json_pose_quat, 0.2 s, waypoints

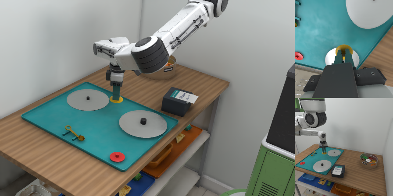R 597 173 116, 0 0 -100, 56 -83 0, 12. Base. Camera -203 1237 893, 45 -74 -50, -82 -56 10
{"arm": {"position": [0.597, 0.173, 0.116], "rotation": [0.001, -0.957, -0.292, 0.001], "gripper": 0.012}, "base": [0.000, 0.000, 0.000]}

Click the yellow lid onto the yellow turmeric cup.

{"arm": {"position": [0.611, 0.118, 0.115], "rotation": [0.000, -0.957, -0.291, 0.001], "gripper": 0.007}}
